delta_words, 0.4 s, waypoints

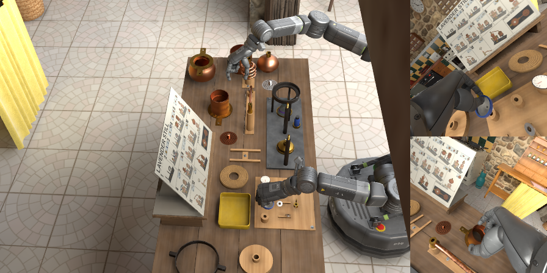R 60 1405 1563, -1 97 -26, -100 -3 -8, 34, tips 15 13 124, 15 81 126, 6 43 75, -10 40 66, -21 39 60. L 127 1527 1010, -23 97 2, 97 24 -9, 0, tips 15 -40 124, 17 -53 125, 7 -45 63, -10 -42 56, -22 -41 51. Base. Camera 1636, -4 75 66, 100 5 0

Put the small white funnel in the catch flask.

R right 0 open 1t500500500i500500500m500500500r501500500l501500500 L right 47 up 56 away 72 cw 2t502490496i501510496m500500500r500500500l500500500 B500500500
